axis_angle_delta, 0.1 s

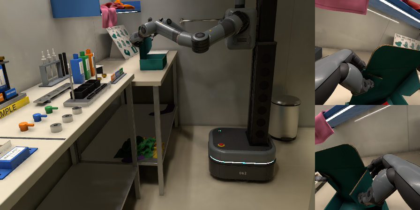R 690 -95 978, 0 83 -55, 100 3 4, 49, tips 16 13 123, 26 79 125, 6 80 125, -16 80 121. L 700 83 987, -1 -82 -57, -100 3 -2, 1, tips 16 -33 123, 24 -50 125, 6 -50 123, -13 -50 120. Base. Camera 263 1885 1187, 17 -93 -33, -98 -16 -5

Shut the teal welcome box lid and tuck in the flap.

right position: 0.0 1.0 0.1; rotation: 0.06 0.07 -1.00 0.1; gripper: 4.5; thumb: 0.1 -0.1 0.0; index: 0.0 -0.5 0.0; middle: 0.0 -0.5 0.0; ring: 0.0 -0.5 0.0
left position: 0.0 0.0 -0.1; rotation: 0.44 0.27 0.86 0.1; gripper: 0.0; thumb: 0.4 -3.2 -1.4; index: -0.2 1.8 -1.0; middle: 0.0 1.5 -1.0; ring: 0.0 0.2 -0.1
base: 0.0 0.0 0.0
